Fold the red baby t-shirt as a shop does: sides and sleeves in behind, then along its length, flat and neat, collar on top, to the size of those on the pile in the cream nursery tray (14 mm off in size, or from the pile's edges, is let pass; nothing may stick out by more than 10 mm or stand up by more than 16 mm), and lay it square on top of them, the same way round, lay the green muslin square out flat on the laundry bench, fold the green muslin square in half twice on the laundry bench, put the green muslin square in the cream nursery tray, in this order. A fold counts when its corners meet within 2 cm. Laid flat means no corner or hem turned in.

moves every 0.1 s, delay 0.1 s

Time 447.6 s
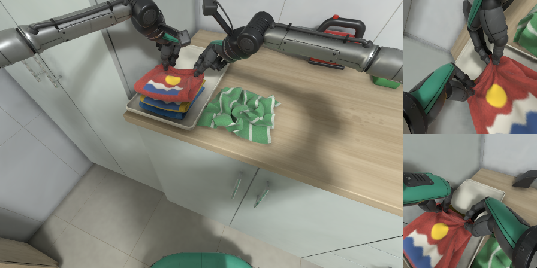C553 R497585377440580496510512599001t516538624i523554625m506555625r490542558l478541553e587539297 L473585384476597509449495414000t514462625i524451625m506448626r490458558l478459552e414537298 E500546

R500500504t499490501i500510500m500510501 L502500503t501505500i500487500m500492500
R501500504t499493501i500504500m500505501r500499503 L503499503t501501500i500493499m500498500r500499503
R501500503501500500500t499488500i500508500m500508500r500499501l500500502 L503499503t501507499i499490499m500494500r500500502l500500501
R500500503t500494500i500502500m500501500 L502500502501501499500t501503499i500499500m500499500r500500501
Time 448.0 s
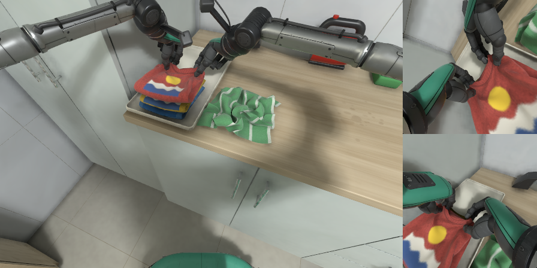C553 R497585379442581495510513599018t515530624i523563625m506564625r490541565l479539558e585539298 L474585386475596510448495415009t515465625i524440625m506441625r490460565l479461559e416537298 E500546

R500501503t500490500i500506500m500506500 L501500502t500507500i500496501m500494500
R500500502501500500500t500495500i500502500m500502500 L501500502t500503500i500499501m500497500
R500500502t500490499i500507500m500507500 L502499502t500508500i500493500m500491500
R501500502501501500500t500495499i500503500m500503500 L501499502t500502500i500498500m500498500
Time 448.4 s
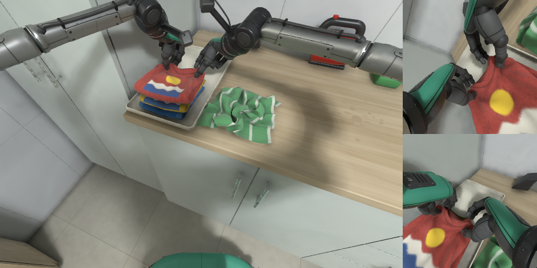C553 R497586380442581496510512599033t515521624i523569625m506569625r490540566l478539560e584539298 L475585387476596511447496415019t515471624i524436626m506436625r490460566l479461559e417537299 E500546

R500500502t500492499i500506500m500506500 L501499502t500506500i500494500m500494500
R500500502501500500500t500495500 Lt500502500i500498500m500498500
Rt500495500i500504500m500504500 L501500501t500507500i500493500m500493500
R500499501i500503500m500503500 L501500501t500502500i500499500m500498500
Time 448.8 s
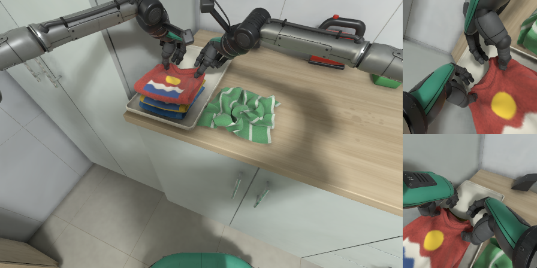C553 R497586381442581498511511599046t515513623i523575625m506575625r490540566l478539560e584539298 L475585388476596511447496415030t515476624i524430626m506431625r490460566l479461559e418537299 E500546

R500499501 L501500501501499500500t500506500i500494500m500494500
R500499501501500500500t500500501i500502500m500502500 Lt500502500i500499500m500498500
R500498501t500503501 L500498500t500505500i500495500m500496500
R500497500 L500496500t500502500i500499500m500499500
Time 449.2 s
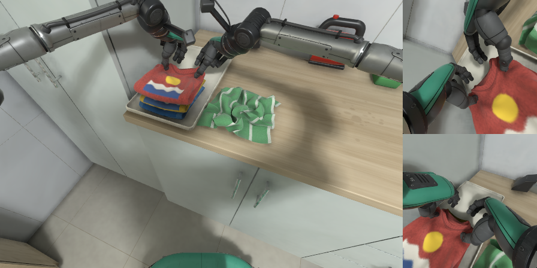C553 R497585382442581498511510599052t515511624i523577625m506578625r490540566l478539560e584539298 L475585388476596511448497415040t515481624i524425626m506425625r490460566l479461559e418537299 E500546

R500495500t500503500i500501500 L500494500t500503500i500497500m500497500
R500493500m500501500 L500493500
R500491501499500500500 L500491500500499499500t500502500
R500489501 L500490500
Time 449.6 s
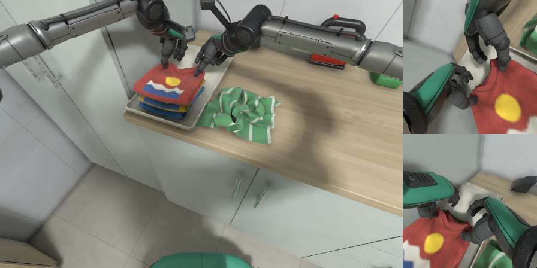C553 R497584382442581498511510599050t515514624i523579625m506579626r490540566l478539560e584539298 L475583389476596511448497415045t515483624i524423626m506423626r490460566l479461559e418537299 E500546

R500489500 L500489500501500500500
R500490500 L500489500
R500493500 L500493500
hold
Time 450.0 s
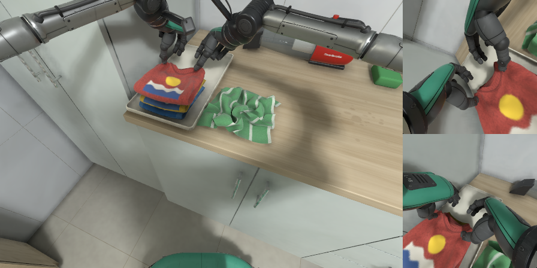C553 R497579382442581498511511599050t515514624i523579625m506580626r490540566l478539560e584537298 L476579389476596512448498414047t515484624i524422626m506422626r490460566l479461559e418535299 E500546

hold
hold
R499501498498499500500t500495500i500506500m500505500 L499500498499501500500t500505500i500495500m500495500
R497502496496498500500t500494500m500506500 L498500497497503501500t500507500i500492500m500493500
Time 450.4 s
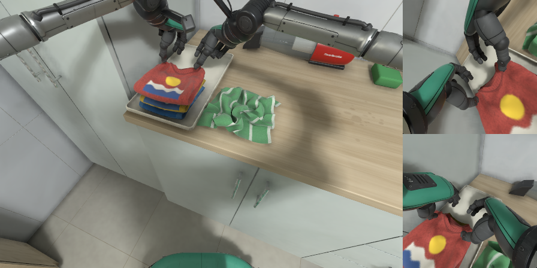C553 R497579382442581497511511599050t515514624i523579625m506580626r490540566l478539560e584537298 L476578389476596512448498415047t515484624i524422626m506422626r490460566l479461559e418535299 E500546

R497502495496498501500 L498501496497503502500
R497502496496498501500m500502500 L499502496497502502500
R498502496496499500500 L498503497496502503500
R498502496497499500500 L498502498496502503500
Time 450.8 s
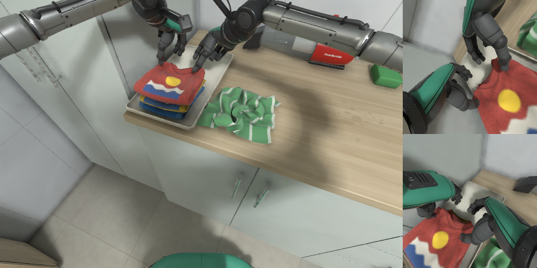C553 R496580380441580490508517598061t515509624i524585625m506585625r490540566l478539560e583537299 L475579387474596508445492417061t515491624i524415626m507415626r490460566l479461559e418535299 E500546

R498503498497499500500 L499502498496501503500
R498504499496500500500 L500503498496501502500
R499504499496500500500 L500504500497501502500
R500504499497500500500 L500505500497500502500
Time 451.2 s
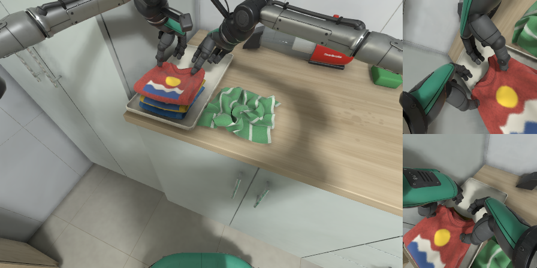C553 R495581379441580486507523597061t515508624i524585625m506585625r490540566l478539560e581538299 L474580386471596503444485419061t515491624i524415626m507415625r490460566l479461559e421534300 E500546

R500505499 L500506500498500502500
R500506499 L500506500499500502500
R500506498e501500500 L500507500499500501500
R500507498501499500500e501500499 L500508499e501500501
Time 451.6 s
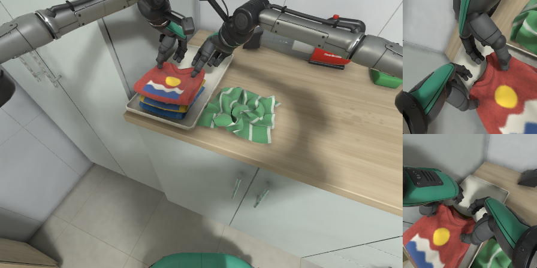C553 R495584379441579484507524597061t515508624i524585625m506585625r490540566l478539560e580539299 L474583386468595500444481419061t515491624i524415626m507415625r490460566l479461559e423535301 E500546

R500507499502499500500e501502499 L500509499
R499507499502500500500e501503499 L499507500
R500505499e501502500 L500505500
L500502500
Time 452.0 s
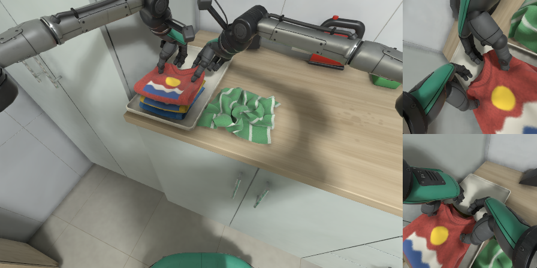C552 R495587378442580486506522597061t515508624i524585625m506585625r490540566l478539560e581540299 L474587386468595500444481419061t515491624i524415626m507415625r490460566l479461559e423536301 E500546

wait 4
L500499499
hold
hold
hold
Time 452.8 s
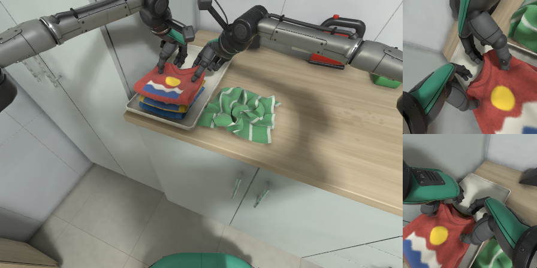C553 R495587378442580486506522597062t515508624i524585625m506585625r490540566l478539560e581539299 L474587386468595500444481419061t514491624i524415626m507415625r490460566l479461559e423536301 E500546

R499500498t500502500i500499500m500499500 L500499499499500501500t501498500i500499500
R499499497t500507500i500497500m500497499r500501499l501500499 L499499498498500501500t501493500i500501500m500503500
R500499497t500509500i500496500m500496499r500501498l501500498 L498500497498500501500t500496500m500502500
R500499497499499500500t500508500i500496500m500496500r500500497l501500497 L498500497498499502500t500494500i500507500m500505500
R500500496498499500500t500506500i500496500m500495500r500500497 L498500498497499502500i500499500m500505500
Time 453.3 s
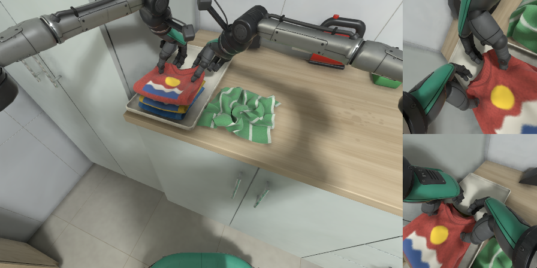C553 R495587377441580486506522597055t515513624i523582625m506584625r490540565l479539559e582539299 L473587385467594498444479420056t515487624i524415626m506417626r490460566l479461559e423536301 E500546

R500500496498500500500t500505500i500496500m500495500l500500498 L498500498497500502500t500496500m500505500
R500500497497500500500t500505500i500496500m500495500r500501498l500501498 L499500497497500502500t500496500m500505500
R500500497497500500500t500505499i500496499m500495499 L499500497497500502500m500506500
R499500497497500501500t500505499i500496500m500495500 L498500498497500502500t500497500m500505500
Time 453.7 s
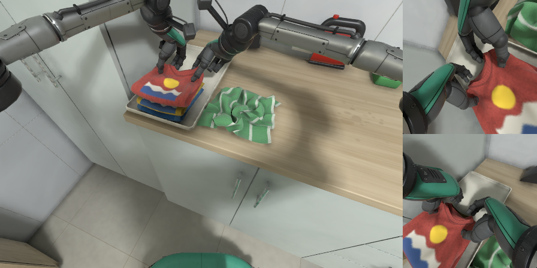C553 R495587376442579483506525597044t516519624i523577625m506579625r490540562l479540556e582539299 L473587384464593494446473420050t515483624i524414626m506423626r490460566l479461559e425535302 E500546

R499500497496500501500t500505499i500496500m500495500 L498500498497500503500t500497500i500499500m500500499
R500499497496500500500m500495500 L499499498497500503500t500497500m500498500
R500499497497501500500t499504500i500497500m500496500 L499499497497500502500t500494500
R500499497497501500500t499504500i500497500m500496500 L498499497497500501500t500497500m500501500
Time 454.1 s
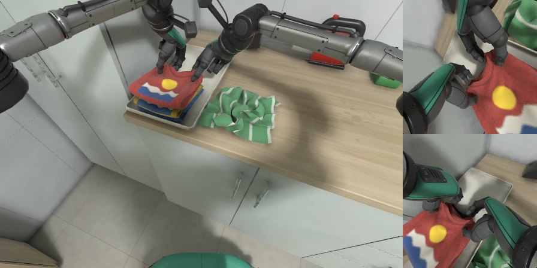C553 R495587375441578478506531595035t516524624i523573625m506575625r490541561l479540555e581540299 L472587383460591489447468422046t515480624i524413626m506425625r490460566l479461559e428534302 E500546

R500499496497500500500 L498499497498500501500t500496499i500503500m500504499r500500499l500500499
R500499496497500500500t500504499i500497499m500495499 L498499497t500491498i499507500m500508498r500500497l500500498
R500499497t500504499i500497499m500496499 L498499497t500491498l501500497
R500499497498501500500 L498498497501500500500r500500497
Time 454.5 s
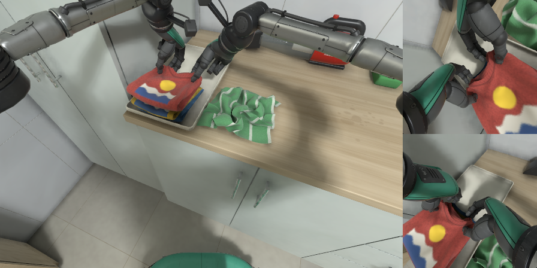C553 R495587373441577475506535593028t516527624i523569625m507571625r490541561l479540555e581539299 L471587382459590487447465423038t515474624i524415626m506428624r490460565l479461559e428534302 E500546

R500498497t500503500m500498500 L497498497502500499500t500499500m500502500r500500497l501499497
R499498496501500500500t500504500i500498501m500497500r500500499 L497498496505500496500i500503500r500499498l500499498
R499498496503500500500t500505499i500497500m500497499l500500499 L497497495507500495500m500501501
Rt500506499i500496500m500496499r500501499 L498498497505500496500t500499500i501503499m500502500
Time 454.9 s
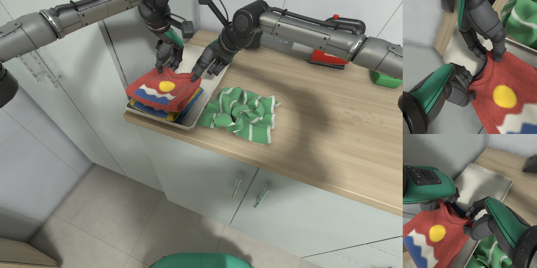C553 R494586372440576475507536593022t516531623i523567624m507568625r490541561l479540555e581539299 L470586380461592490446469421028t515469623i523420626m506433624r490460561l479460555e423534301 E500546

R500499498t500507498i500495499m500495499r500501498l500500499 Lt500497500i500503499m500503500r499499499
Rt500506498m500495499l500501499 Lt500495499i500503499m500504499l500499499
Rt500507498i499496499m499496499r500501498l500501498 L500499500t500494499i500503500r500499498
Rt500506498i499496499m499496499 Lt500494499i500504500m500504500r500499498l500499498
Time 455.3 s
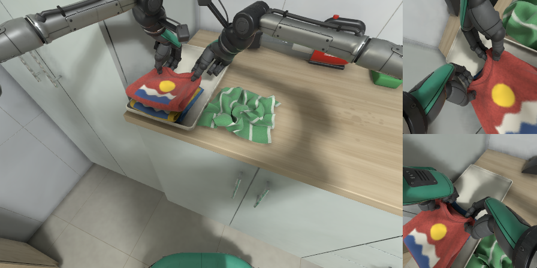C553 R494586371440577477507534594010t517537622i523562624m507563623r490542559l478541554e583539299 L470586380465593495445475420023t516467623i523423625m506436624r490459560l479460555e419535300 E500546

Rt500506498i499496499m500497499r500501498 Lr500499498
Rt500506498i500496499m500496499l500500499 Lt500501501i500501500m500501501r500500499
Rt500506498i500496499 Lt500501501i500502500m500501500
Rt500507498i500496499m500496499r500500499
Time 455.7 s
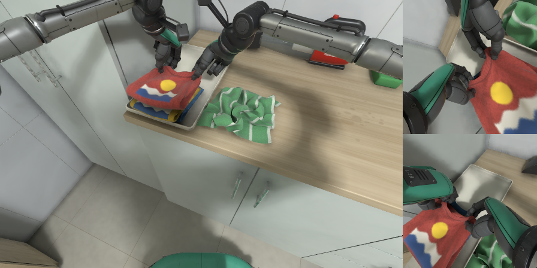C553 R494586371440577477507534594001t517542620i523558623m506558622r490543557l478541552e583539299 L470585380465593494445475420017t516464623i523425625m506439624r490458558l478459553e419535300 E500546

Rt500508498i499495499l500501499 Lt500499500i500503500
Rm500496500 Lm500501500
Rt500508497i499494498 Lt500498500
Rt500509497i499493498m500495499 Lm500502500
Li500503500
Ri499493498
Rt500510496i499492498m499495498 L500500499501500500500t500498500m500501500
R500496499501500499500 L500497498502500500500t500498499i500503499m500502500
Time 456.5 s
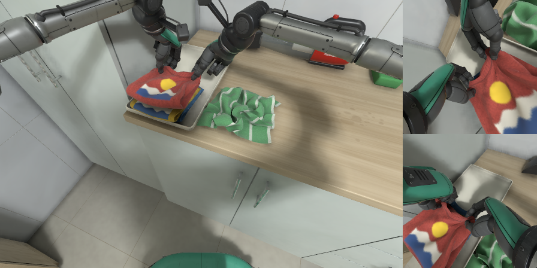C553 R494586371440577477507534594000t517543621i523558624m506556623r490543556l478542551e583539299 L470585380465593494445475420013t516462623i523428625m506441624r490458558l478459553e419535300 E500546

R499493498502500499500t500511496 L499493497503500499500
R499490497503500499500i499492497 L498489497504500498500t500497499i500503499
R498488496504500499500r499501499 L498488496504500498500t500497499i500502500m500502499
R498487496504500498500i499491497m500495498 L498488496505500498500t500496499r500499499l500500499
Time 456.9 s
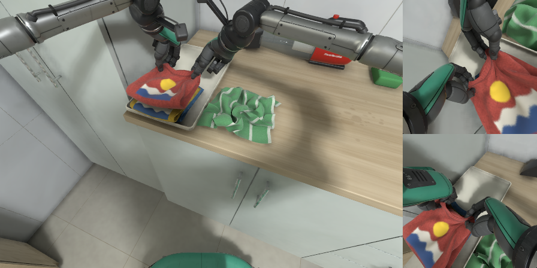C553 R494583370441578479508532595000t516543622i523558625m505555623r490543556l478542551e584538298 L469583379466594499445479419009t516461622i523430624m506443624r490458558l478459553e416534298 E500546

R498488496504500498500t501511495 L499488496505500498500r500499498e488494494
R499489497503499499500 L499489496504500498500i500502500m500502500
R499490498502499499500t501512495 L499491497503500498500t500497499
Lt500496499m499503499l500499499
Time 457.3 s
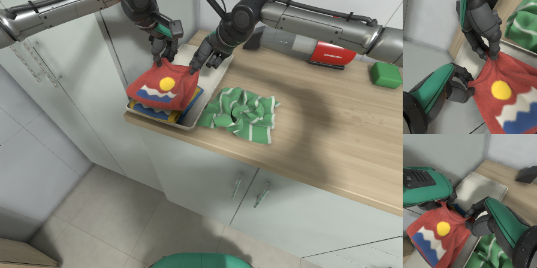C552 R494579369443581483508526596000t516543622i524557625m506555623r489543556l478542551e585535298 L469578378469595505445486418006t516459622i523432625m506443624r490458557l478459552e411533296 E500546

R500498499501500500500 Lt500495499i500502500
L500500500m500503499
Lt500495499i500502500m500504499
Lt500494498i500503499
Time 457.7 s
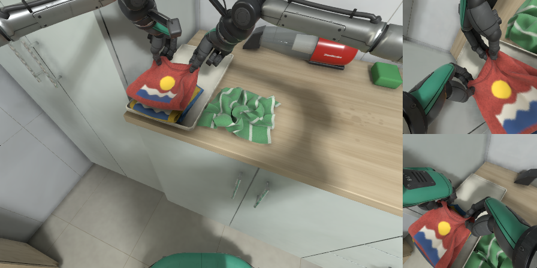C553 R494577369444581484508524597000t516543622i524557625m506555623r489543556l478542551e585534298 L469577378470595507444488418004t516457622i523434625m506444624r490457556l478458551e410533296 E500546

R499499499 L499498499t500493498m500506498
R498496498500501500500 L498495497501499499500i500503499
R497491495501502500500e501492500 L497492495502499499500t500492497
R496488493502502500500 L496489494502499498500i499503500m499507497
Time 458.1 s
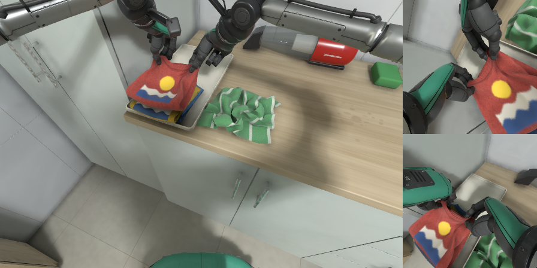C553 R493577368444581484509525597000t516543622i524557625m506555623r489543556l478542551e585534298 L469576377470595507445489417002t517457623i523436624m507444625r490457556l478458551e409532295 E500546

R496487492502502500500 L495487492502499498500t500491497
R496486491502502500500 L496486491502499497500
R497484490502502500500 L496485491502498497500t500490496i500502499m500508497
R497483489502503501500 L496484489503498497500i500503499
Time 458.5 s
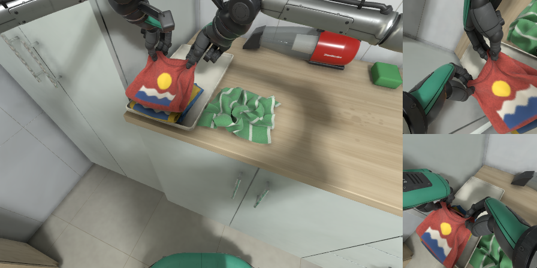C552 R491571365443582489512521597000t516543622i524557625m506555623r489543556l478542551e587531297 L467571374473596510446494416000t517456623i523437624m506444625r490457556l478458551e404531293 E500546

R497482488503503501500 L495483488503498497500t500490496
R496481487504502500500 L496481488503499497500m499509496
R496480486504501499500e504487497 L497480487504500497500t500489495i500503499
R497478485504501499500 L497479486504500497500t500488495
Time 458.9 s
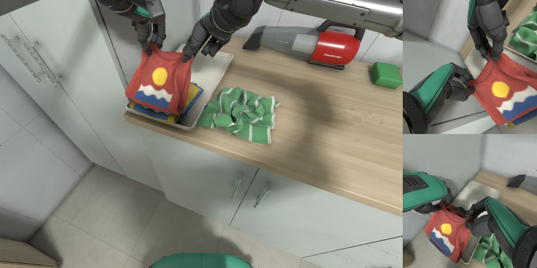C553 R490564360442582495515517597000t516543622i524557625m506555623r489543556l478542551e589528296 L465564369477596514448500415000t517456623i523438624m507444625r490457556l478458551e399530289 E500546

R498478484504501499500 L498478485504500497500m499509496e488492489
R499479483504500499500 L499479484504501497500t500488495
R500480483505500499500 L500480484504501497500i499504499
R501483483504501500500 L501484484504500497500t500487495m500509496
